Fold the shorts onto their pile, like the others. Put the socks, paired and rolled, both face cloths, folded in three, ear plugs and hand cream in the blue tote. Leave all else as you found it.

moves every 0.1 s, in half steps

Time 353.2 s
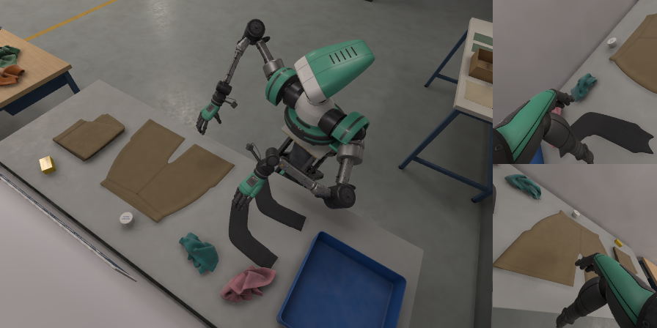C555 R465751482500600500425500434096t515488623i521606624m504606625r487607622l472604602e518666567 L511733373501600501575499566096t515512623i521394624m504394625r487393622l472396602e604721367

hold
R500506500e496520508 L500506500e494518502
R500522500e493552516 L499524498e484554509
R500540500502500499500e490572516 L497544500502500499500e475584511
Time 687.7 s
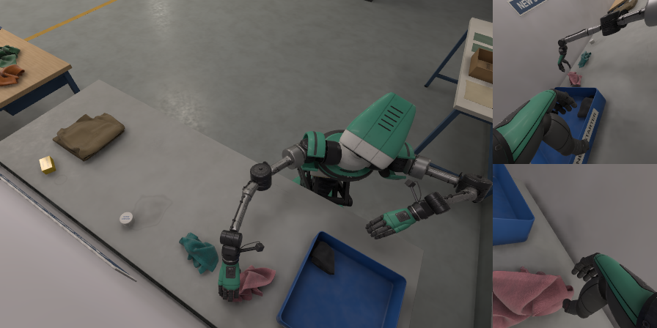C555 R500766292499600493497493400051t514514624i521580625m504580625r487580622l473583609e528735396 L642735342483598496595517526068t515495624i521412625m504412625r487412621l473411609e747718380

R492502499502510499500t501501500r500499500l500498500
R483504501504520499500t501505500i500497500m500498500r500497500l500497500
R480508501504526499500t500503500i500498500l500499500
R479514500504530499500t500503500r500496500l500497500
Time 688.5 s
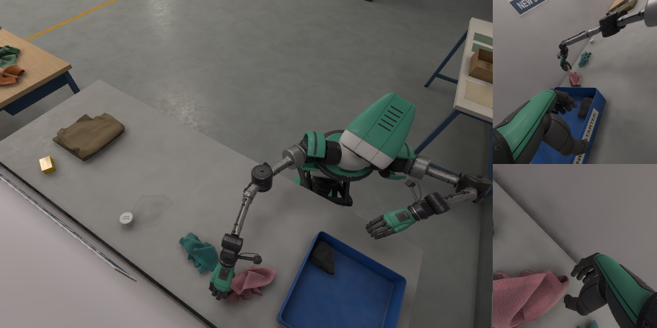C555 R493773293499600498465498406039t515521624i521574625m504575625r487574622l473576609e529736395 L642735342483598496595517526068t515495624i521412625m504412625r487412621l473411609e747718380

R494532500503508500500t500501500i500499500l500499500
R499540498t500506499i500497500m500498500
R502546499t500501500i499500500m501500500
R502544499t500498500m500498500
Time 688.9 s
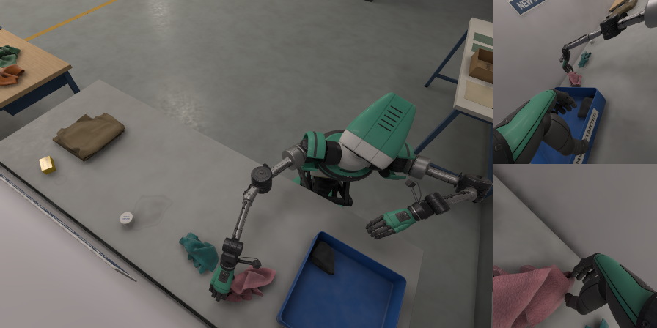C555 R492782292499600499463499407035t515524624i521573625m504575625r487573622l473576609e529739395 L642735342483598496595517526068t515495624i521412625m504412625r487412621l473411609e747718380

R502536499i500501500
R503526500
R503518500e498500507
R502512499
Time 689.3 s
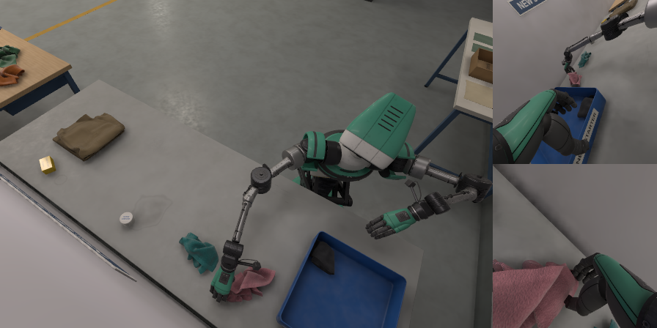C555 R493787292499600499463498407037t515521624i521573625m504573625r487573622l473576609e528741395 L642735342483598496595517526068t515495624i521412625m504412625r487412621l473411609e747718380

R502506499
hold
R500504500
hold
R501504502500500500500m500501501
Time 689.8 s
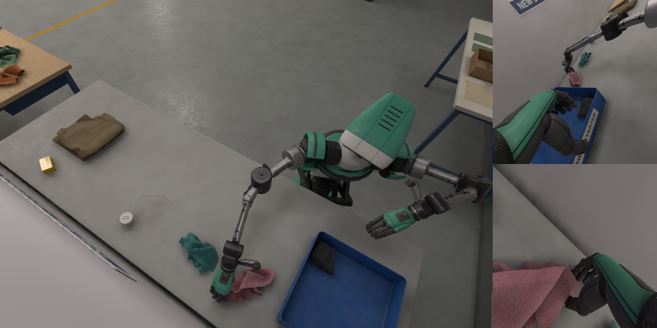C555 R493787292499600498463498407037t515521624i521573625m504573625r487573622l473576609e529741395 L642735342483598496595517526068t515495624i521412625m504412625r487412621l473411609e747718380

Ri500500501
hold
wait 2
Ri500497500m500499500r500497500l500497500
Rt500506499i500495499m500498499r500493500l500493500
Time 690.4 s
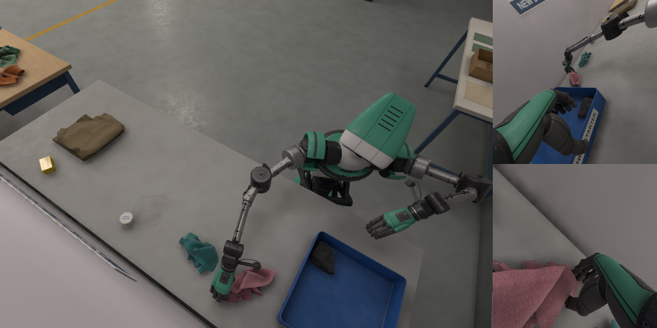C555 R493787292499600498463498407036t515521624i521572626m504572625r487572622l473574609e528741396 L642735342483598496595517526068t515495624i521412625m504412625r487412621l473411609e747718380

Rt501512498i500492498m500496499l500493500
Rt501513498i500492498
Rt501510498i500493499m500497500r500498500l500497500
R498502501t500506499i500495499m500497500r500497500l500497500
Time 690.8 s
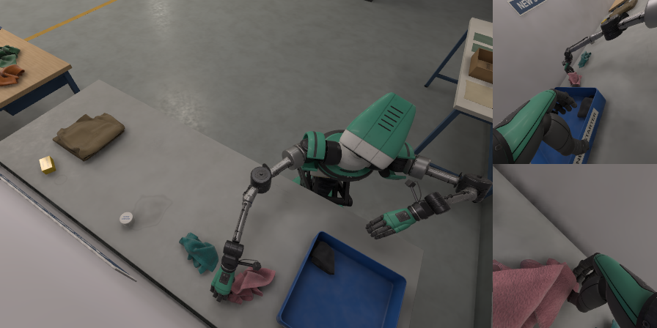C555 R493787292499600498463498407017t516534622i521564624m504568624r487566622l473567609e528741396 L642735342483598496595517526068t515495624i521412625m504412625r487412621l473411609e747718380

Rt500505499i500495499m500496500r500496500l500497500
Rt500504499l500497500
Rt500504499i500496500m500497500r500497500l500497500
Rt500504499i500496500l500497500
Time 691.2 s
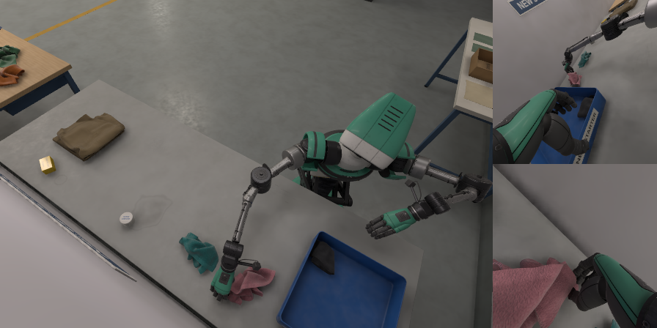C555 R493787292499600498463498407010t516537621i521560624m504564624r487562622l473563609e528741396 L642735342483598496595517526068t515495624i521412625m504412625r487412621l473411609e747718380

Rm500498500r500498500
R498502501t501504499i500496499m500497500r500497500l500498500
R497502500i500496499l500498500
Rt500504499i500496499m500498500l500498500
Rr500499500
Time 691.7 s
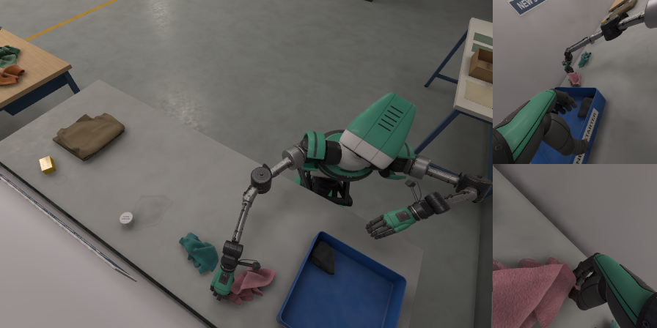C555 R492787292499600498463498407005t516539621i521558624m504561624r487559622l473560609e529741395 L642735342483598496595517526068t515495624i521412625m504412625r487412621l473411609e747718380

Rt500504499i500496499m500499500r500499500l500499500
Rr500498500l500499500
R498500501t501505499m500498500l500499500
Ri499496499l500499500
R498502501i499495499l500499500
Rt500505499m500498500r500499500l500499500
Rl500498500
Rt501506498i500494498m500498500r500498500
Rt501507498i500493498m500498500l500498500
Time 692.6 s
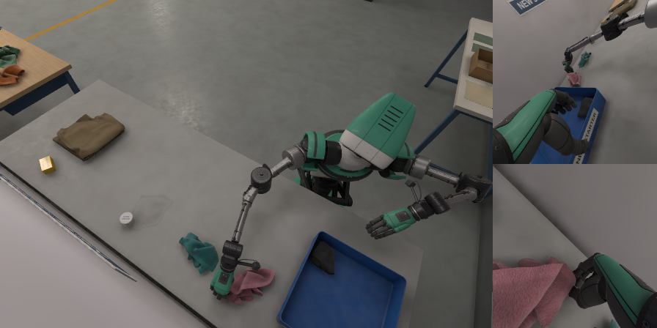C555 R492787292499600498463498407003t516540622i521557625m504558624r487555622l473557609e529741395 L642735342483598496595517526068t515495624i521412625m504412625r487412621l473411609e747718380

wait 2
Rt501509497i500492497m500497499r500499500l500499500
R500500500i500491497
Rt501510496
R500498500r500499500
R500492503
R501486504i499491497l500499500
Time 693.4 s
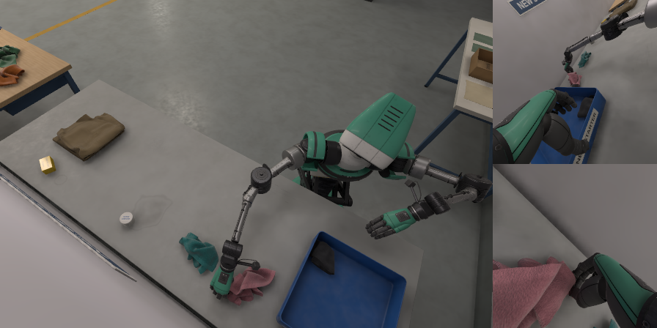C555 R492787292499600499463498407001t516541622i522557625m504556624r487553622l473555609e528740395 L642735342483598496595517526068t515495624i521412625m504412625r487412621l473411609e747718380

R501480507497500500500m500498499
R501472510496500501500m500498500
R500466513496500501500
R500464513496500501500t501511497r500499500
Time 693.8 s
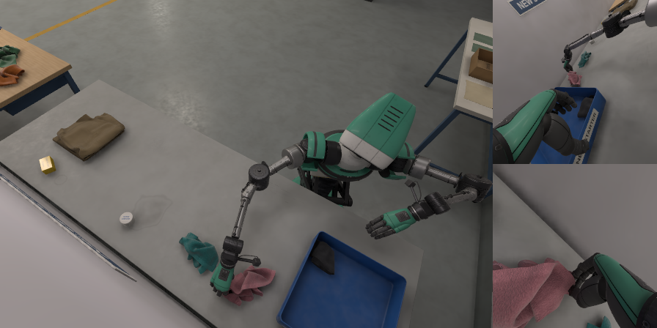C555 R492781294498600496463496407000t516541622i521557625m504555624r487553622l473554609e526739399 L642735342483598496595517526068t515495624i521412625m504412625r487412621l473411609e747718380

R502464514497500503500t501511496i499490497
R504464515497500503500m500498499l500499500
R509464516496500501500t501511496m500497499r500499500
R510462518496500501500i499489496l500499500
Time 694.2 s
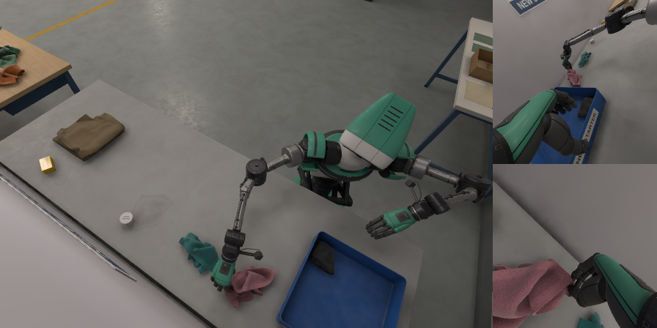C555 R493774297497600493463492407000t516541623i521557626m504555624r487552622l473554609e523737405 L642735342483598496595517526068t515495624i521412625m504412625r487412621l473411609e747718380

R514458522496498501500t501512496
R516454528494498502500r500499500l500499500
R517452533493498504500
R521452534494498502500i499488496m501497499
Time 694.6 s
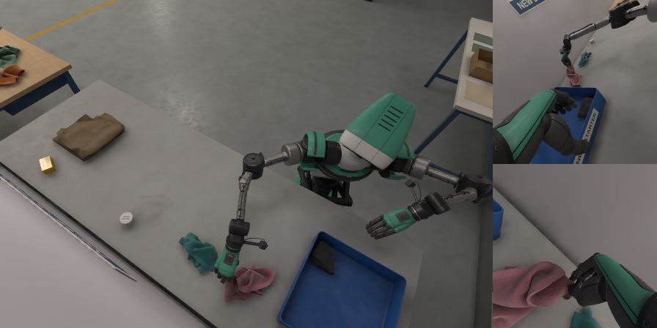C555 R496764302495599488465487407000t516541623i521557626m504555624r487551622l473553609e519736413 L642735342483598496595517526068t515495624i521412625m504412625r487412621l473411609e747718380

R522450536494498502500t501512495
R524450538493498501500
R522452539493498501500r500499500l500499500
R522452539494498502500
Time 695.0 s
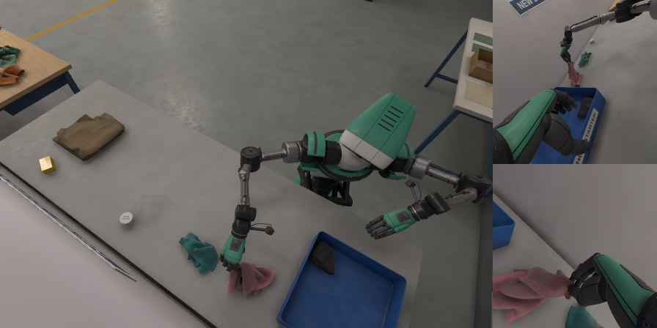C555 R501753309493598482466481408000t516541623i521557626m504555625r487550622l473552609e516736422 L642735342483598496595517526068t515495624i521412625m504412625r487412621l473411609e747718380

R521454537494498502500
R521458534494500502500
R519464531496500501500
R516468526496498501500
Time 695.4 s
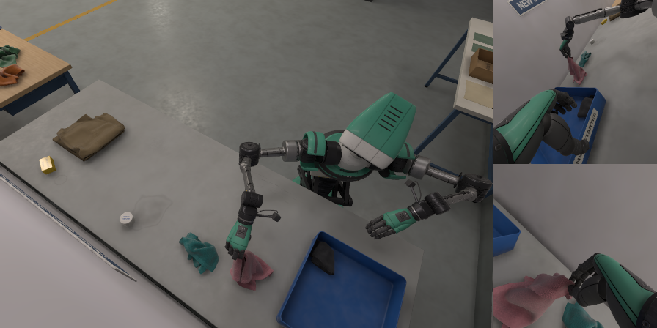C555 R506744317491597478467476409000t516541623i521557626m504555625r487550622l473551609e515735428 L642735342483598496595517526068t515495624i521412625m504412625r487412621l473411609e747718380

R512474521
R511480517498500501500
R508490509
hold
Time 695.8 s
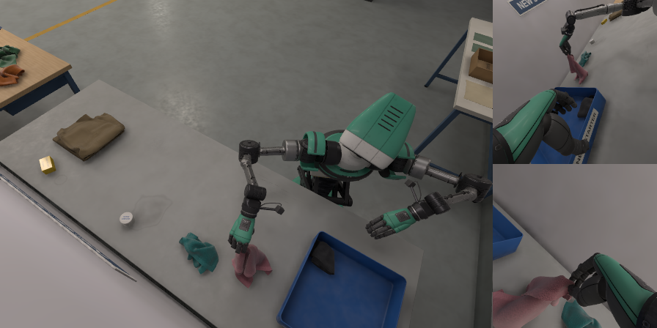C555 R508740320491597476467474409000t516541623i521557626m504555625r487550622l473551609e515735431 L642735342483598496595517526068t515495624i521412625m504412625r487412621l473411609e747718380

hold
hold
hold
hold
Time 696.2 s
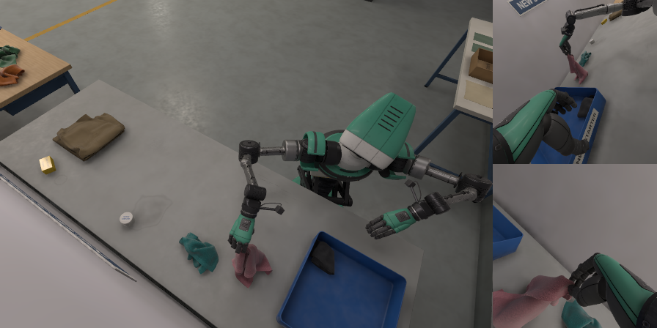C555 R508740320491597476467475409000t516541623i521557626m504555625r487550622l473551609e515735431 L642735342483598496595517526068t515495624i521412625m504412625r487412621l473411609e747718380

hold
hold
hold
hold
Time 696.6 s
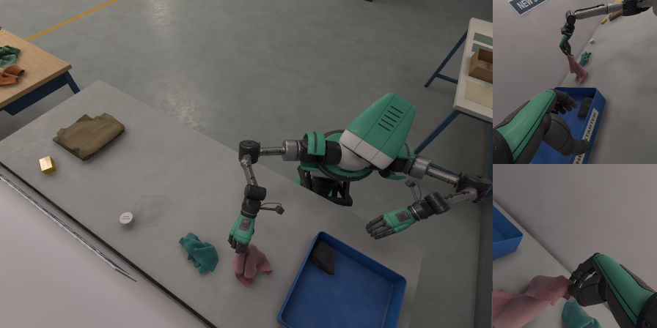C555 R508740320491597476467475409000t516541623i521557626m504555625r487550622l473551609e515735431 L642735342483598496595517526068t515495624i521412625m504412625r487412621l473411609e747718380

hold
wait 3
R501488510497500500500 L510498497500496500500
R500476521496500501500 L525496492498494501500t500499500m500501500l499499500
R499466530494500502500 L538494492498492501500
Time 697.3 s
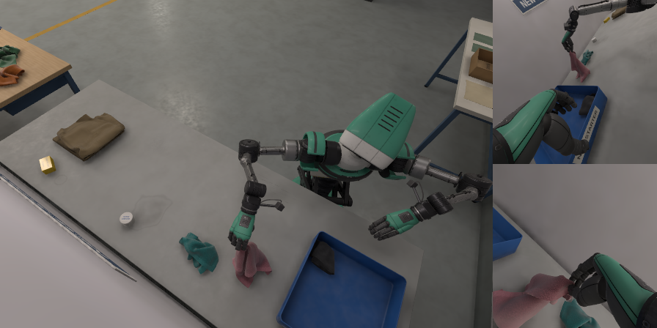C555 R508737323490596474467472410000t516541623i521557626m504555625r487550622l473551609e515735432 L645735340483598495594518529067t515494624i521412625m504412625r487412621l473411609e749718381

R500460534493500504500 L545494491500490503500i500501500r500501500
R501456538493498504500 L551492489498486504500
R500452544491498502500 L557492486497486503500t500498500
R500450547491500502500 L558492485498486501500t500499500l500501500
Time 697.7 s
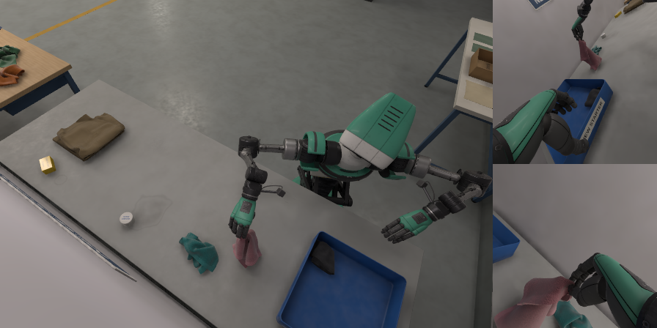C555 R508727331488594468469466411000t516541623i521557626m504555625r487550622l473551609e514736438 L656733338481598492590521538065t515493624i521413625m504413625r487413621l472410609e755722387

R500446547491500502500 L561492485500484503500e529514538
R499448545491500502500 L562492484498484504500m500501500e528514539
R500448547491500505500 L561492485498486504500t500499500m500501500e522512536
R499450545491500505500 L558494485498486501500i500501500
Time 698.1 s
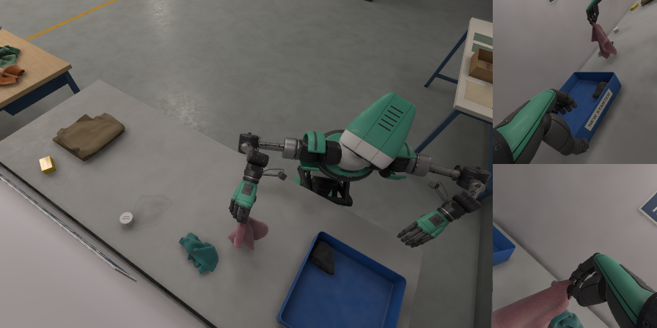C555 R508715340485591461470459414000t516542623i521557626m504555625r487550622l473551609e514736444 L669732334479597489585524547065t515493624i521413625m504413625r487413621l472411609e761725395

R501454541493500504500 L554494486498486501500r500501500
R500458537493500501500 L547492487498488501500m500501500
R500464531496500501500 L541494489498490501500t500499500r500501500l500501500
R499472524496500501500 L532496491498492501500
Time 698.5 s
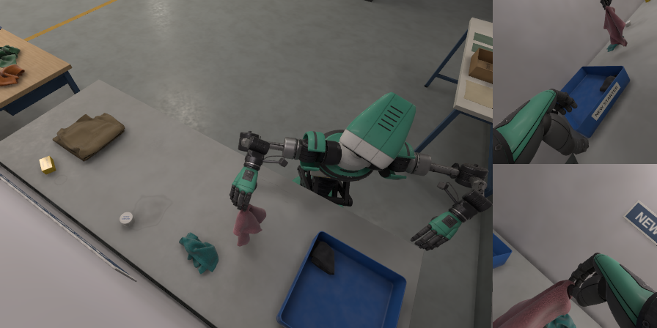C555 R508707348484589457470454416000t516542623i521557626m504555625r487550622l473551609e514737447 L679730331479597486580525554063t515492624i521414625m504414625r487413621l472412609e764728401

R500480518496500501500 L523498493500494500500
R501490510 L513498497500496500500
R500496503
hold
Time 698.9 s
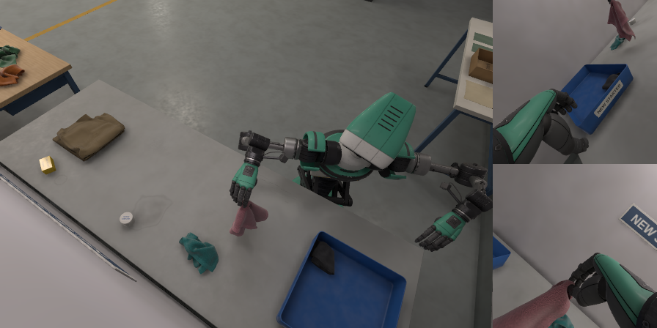C555 R507705349484588456470453417000t516542623i521557626m504555625r487550622l473551609e515737447 L681730331479597485579526556063t515492624i521414625m504414625r487414621l472412609e765729402

hold
hold
hold
R502498499
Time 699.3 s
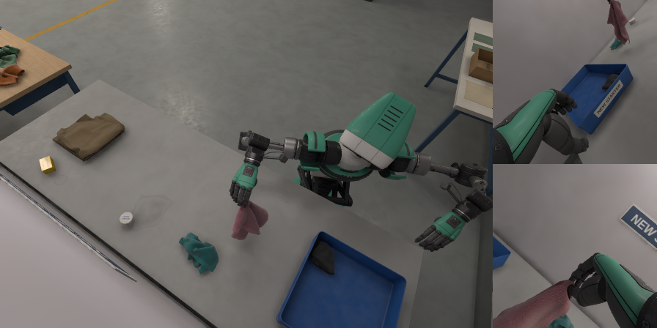C555 R507705349484588456470453417000t516542623i521557626m504555625r487550622l473551609e515737447 L681730331479597485579526556063t515492624i521414625m504414625r487414621l472412609e765729402

R506498495 B500499499
R510500494500498500500 B500497497
R512500493 B499496496
R514500491500498500500 B499496495
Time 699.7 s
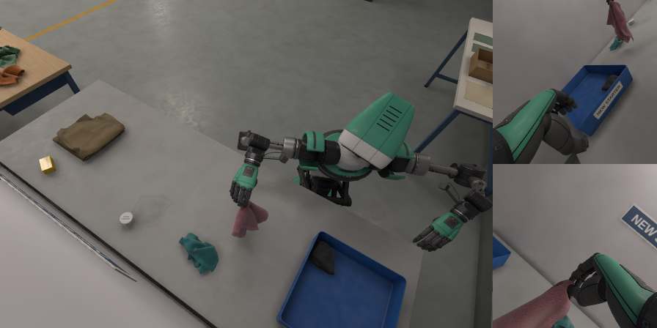C555 R507705349484588456470453417000t516542623i521557626m504555625r487550622l473551609e513736447 L679730330479597485579526555063t515492624i521414625m504414625r487414621l472412609e764729402

R519498489500498500500 B499495495
R526498484500496500500 B499493494
R527500480 B499492492
R527500480500496500500 B499491491
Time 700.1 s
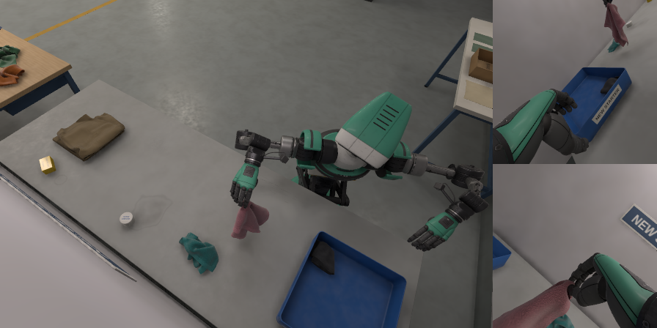C555 R508705349484588456470453417000t516542623i521557626m504555625r487550622l473551609e510735448 L673730331479597486580526554063t515492624i521414625m504414625r487414621l472412609e760729400

R533500477 B499490490
R538498476500496500500 B498490489
R541498474500494500500 B498489488
R544498471500494500500 B498488488
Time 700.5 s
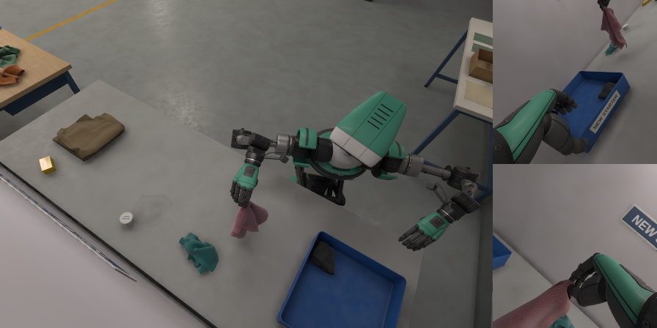C555 R508705349484588456471453416000t516542623i521557626m504555625r487550622l473551609e505734448 L665730331478597486582526551063t515492624i521414625m504414625r487414621l472412609e753729397

R545500470500494500500 B498487487
R547500469500494500500 B498487486
R550498466498494501500 B498486485
R553500463498494501500 B498485485
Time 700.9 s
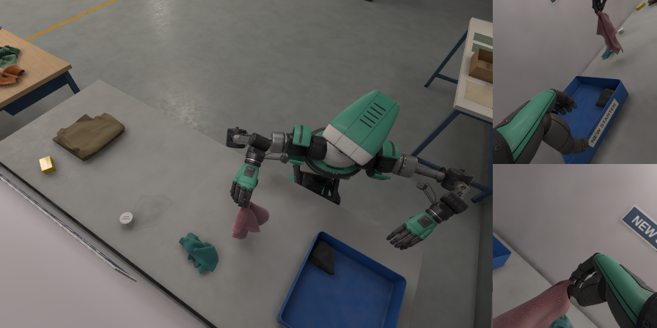C555 R508705348484588456471453417000t516542623i521557626m504555625r487550622l473551609e500732448 L653730332478597487584526547063t515492624i521414625m504414625r487414621l472412609e745729394

R554500465500494500500 B497484484
R554498465499494498500 B497484484
R556498464499494498500e507482462 B497484483
R559498461500492500500 B498484483
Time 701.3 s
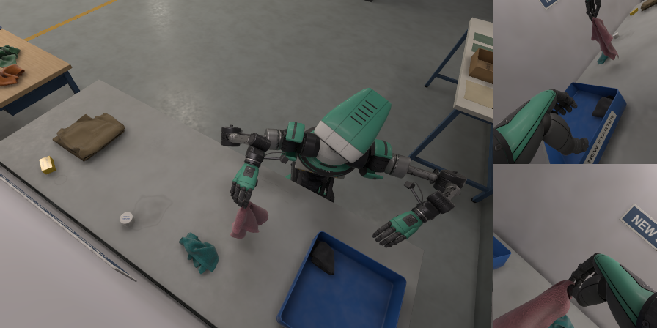C555 R508705348484588456471453417000t516542623i521557626m504555625r487550622l473551609e493729448 L640730333477597488587526543063t515492624i521414625m504414625r487414621l472412609e735729391

R560498460500492500500 B498483483
R562500458500492500500 B497483483
R560500460500494500500 B497483482
R560498463500494500500 B497483482
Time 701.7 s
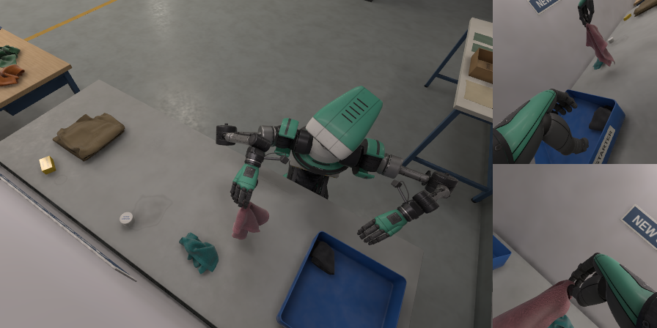C555 R508705348484588456471453416000t516542623i521557626m504555625r487550622l473551609e487726447 L626730336477597490589526538063t515492624i521414625m504414625r487414621l472412609e725729389

R562498461500492500500 B497483482
R560500460498492501500 B497483482
R562498461497494500500e516482460 B498483483
R559498461499494498500 B498483483
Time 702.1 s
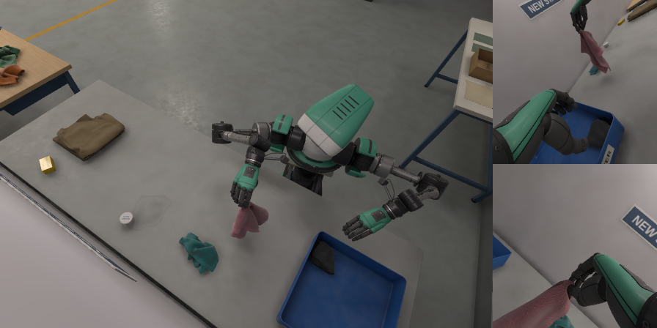C555 R508705348484588456471453417000t516542623i521557626m504555625r487550622l473551609e483723447 L613730339476597491591526534063t515492624i521414625m504414625r487414621l472412609e714729386

R557498462500492500500 B497484483
R557500462500492500500 B497484484
R557498465498494501500 B497485484
R554498465498494501500 B498485484
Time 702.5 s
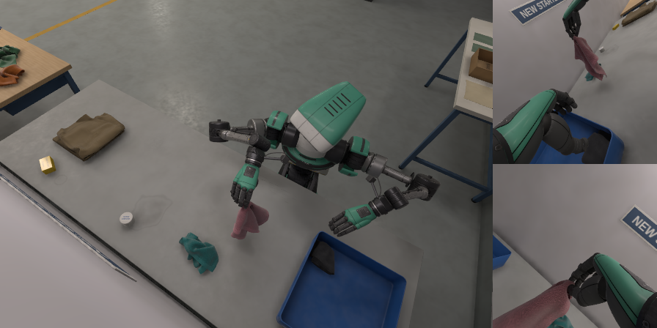C555 R508705348484588456471453417000t516542623i521557626m504555625r487550622l473551609e480720447 L600730342476597492592526529063t515492624i521414625m504414625r487414621l472412609e703729385

R553500466500494500500 B498485485
R548500467499494498500 B498486486
R545498470499494498500e520488470 B498487486
R546496471500494500500e519486473 B498488487
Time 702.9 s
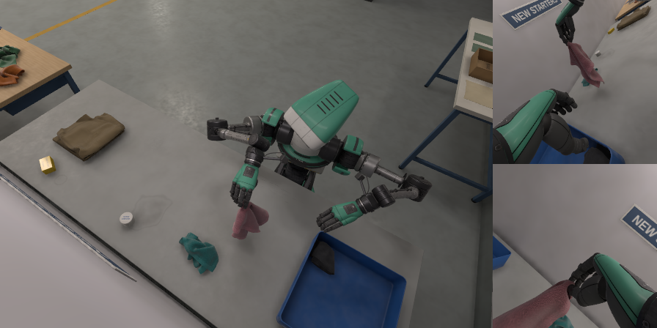C555 R508705348485588456471453416000t516542623i521557626m504555625r487550622l473551609e478717448 L590730346475597493593526525063t515492624i521414625m504414625r487414621l472412609e694729384

R543498474500496500500 B498488488
R539498475498496501500 B498489489
R533500477498496501500 B498490490
R532500479500496500500 B499491491
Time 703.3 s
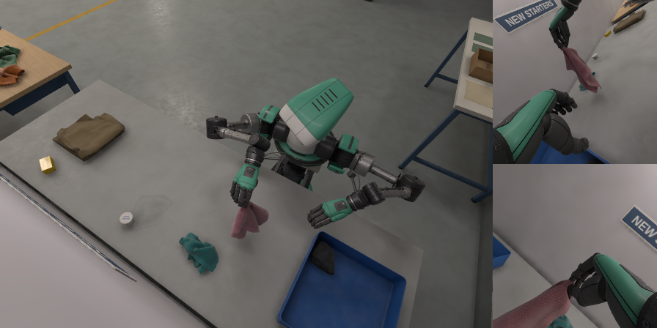C555 R508705348484588456471453417000t516542623i521557626m504555625r487550622l473551609e477716449 L582730349475597494594526522063t515492624i521414625m504414625r487414621l472412609e687729384

R531500481500496500500 B499492492
R526500484 B499493493
R521498488500498500500 B499494493
R518496490 B499495495
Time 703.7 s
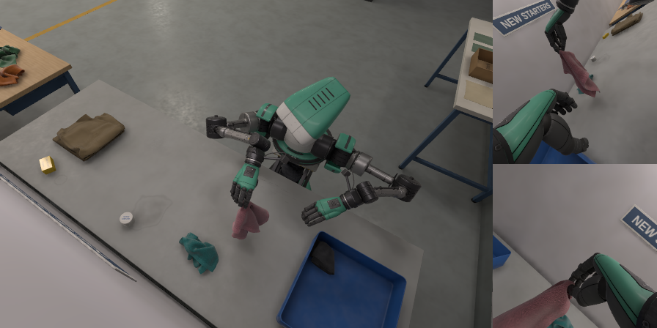C555 R508705348484588456471453416000t516542623i521557626m504555625r487550622l473551609e477715449 L576730351475597494595526520063t515492624i521414625m504414625r487414621l472412609e682729383

R514500491499498498500 B499496496
R512500493 B500497497
R507498496500498500500
hold
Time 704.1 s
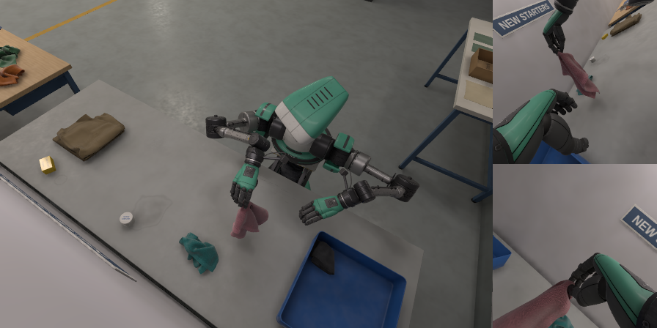C555 R508705348485588456471453416000t516542623i521557626m504555625r487550622l473551609e477714449 L575730352475597495595526520063t515492624i521414625m504414625r487414621l472412609e680729383

hold
hold
hold
R500500500
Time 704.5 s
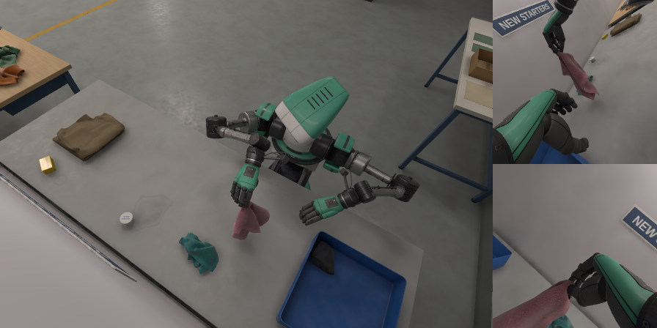C555 R509705348485588456472453416000t516542623i521557626m504555625r487550622l473551609e477714449 L575730352475597495595526520063t515492624i521414625m504414625r487414621l472412609e680729383

hold
hold
hold
hold
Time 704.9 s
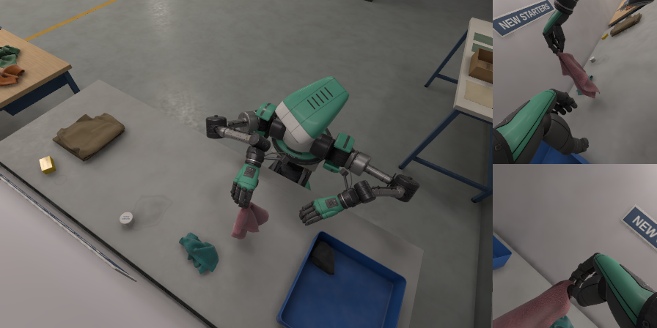C555 R509705348485588456472453416000t516542623i521557626m504555625r487550622l473551609e477714449 L575730352475597495595526520063t515492624i521414625m504414625r487414621l472412609e680729383

hold
hold
hold
hold
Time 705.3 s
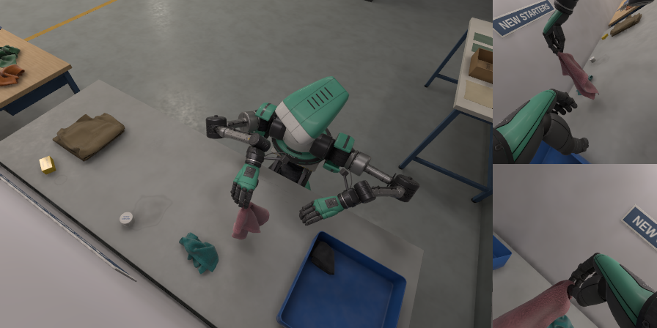C555 R509705348485588456472453416000t516542623i521557626m504555625r487550622l473551609e477714449 L575730352475597495595526520063t515492624i521414625m504414625r487414621l472412609e680729383

hold
hold
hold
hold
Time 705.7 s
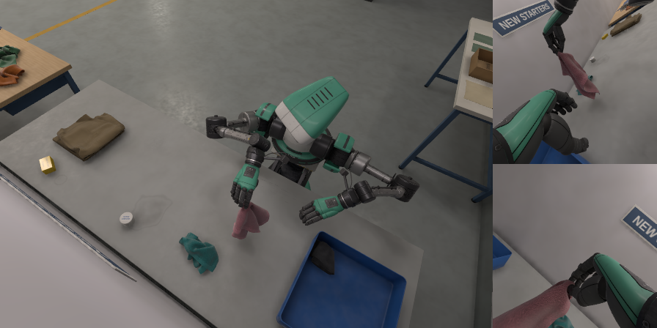C555 R509705348485588456472453416000t516542623i521557626m504555625r487550622l473551609e477714449 L575730352475597495595526520063t515492624i521414625m504414625r487414621l472412609e680729383

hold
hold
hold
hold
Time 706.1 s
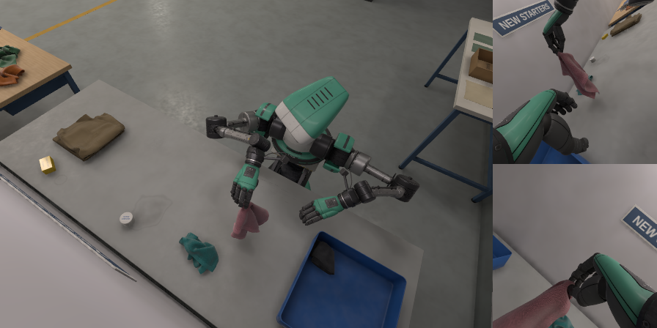C555 R509705348485588456472453416000t516542623i521557626m504555625r487550622l473551609e477714449 L575730352475597495595526520063t515492624i521414625m504414625r487414621l472412609e680729383

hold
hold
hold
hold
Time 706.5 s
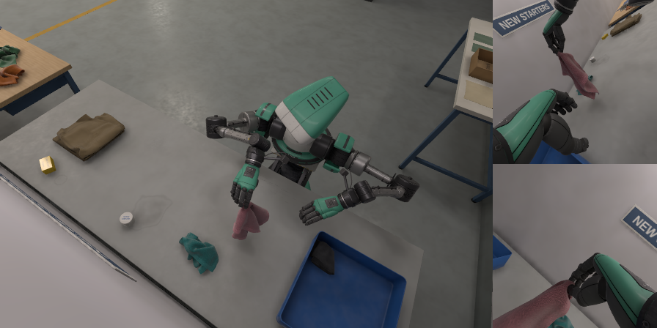C555 R509705348485588456472453416000t516542623i521557626m504555625r487550622l473551609e477714449 L575730352475597495595526520063t515492624i521414625m504414625r487414621l472412609e680729383

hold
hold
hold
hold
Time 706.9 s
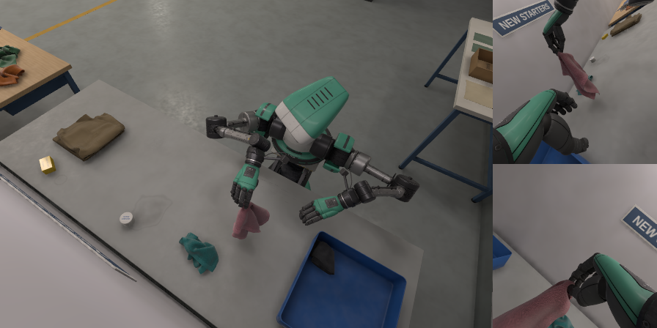C555 R509705348485588456472453416000t516542623i521557626m504555625r487550622l473551609e477714449 L575730352475597495595526520063t515492624i521414625m504414625r487414621l472412609e680729383

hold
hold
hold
R501494502 L501496502
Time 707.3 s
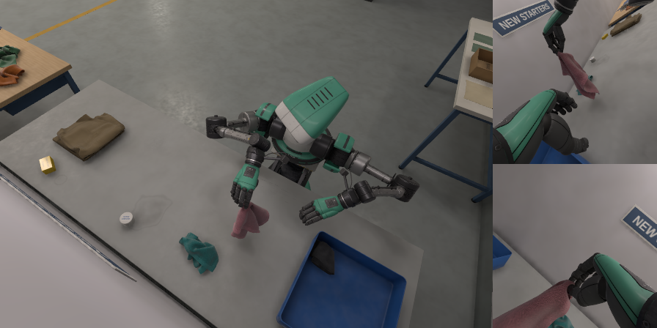C555 R509705348485588456471453416000t516542623i521557626m504555625r487550622l473551609e477714449 L575730352475597495595526520063t515492624i521414625m504414625r487414621l472412609e680729383

R503482503e504504489 L503484503e497496497
R502464506498500501500e511504483 L501466504498500501500e496486495
R504450507e517496483 L501452504e492478494
R502454506498500501500e518490487 L503456503e492478494
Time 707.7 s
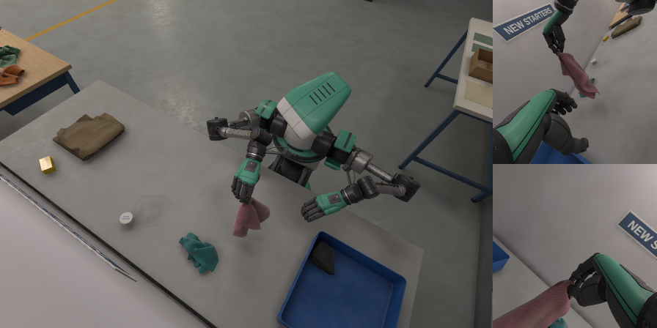C555 R509697349484588455472452417000t516542623i521557626m504555625r487550622l473551609e479714446 L575722352474596494594527519063t515492624i521414625m504414625r487414621l472412609e679726382

R501460502e515484493 L501460502e492476499
R500466500e513480500 L500466500e497472503
R500466500e513476500 L500464500499500498500e497470505
R500460500e514472501 L500462500e497464505
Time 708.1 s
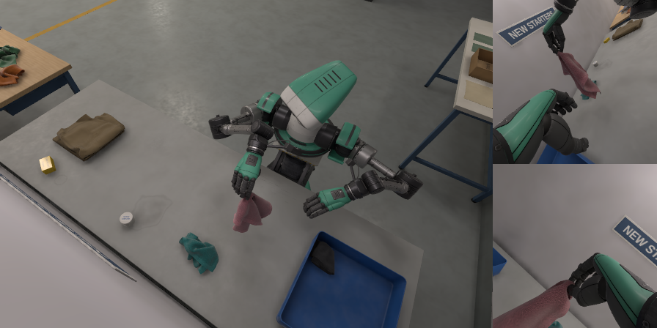C555 R509688349484588455472452417000t516542623i521557626m504555625r487550622l473551609e482710445 L575714352474596494595526519063t515492624i521414625m504414625r487414621l472412609e678720382

R500460500e516472500 L501462502e495466504
R499460498e516474500 L500460500e494468502
R500460497e517474499 L499460498e493470501
R499466498e516478500 L499466498e493474501
